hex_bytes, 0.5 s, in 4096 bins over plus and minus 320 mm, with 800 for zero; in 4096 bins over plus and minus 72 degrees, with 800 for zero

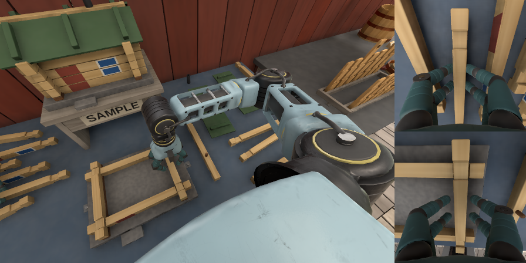R -93 480 221, -5 100 -2, 90 5 44, 34, tips 19 -25 130, 19 26 131, -19 25 131, -19 -25 130. L -633 516 112, 0 100 0, -41 0 91, 15, tips 18 14 129, 19 -17 131, -19 -17 130, -19 15 130. Base. Camera 1339, 0 81 58, 100 0 0

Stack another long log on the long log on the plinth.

82E8A5700800800800AEC8007FF80780080080080080080080080380775F7E6684800800800FEA8008008008008007FA800800800800800800800800800
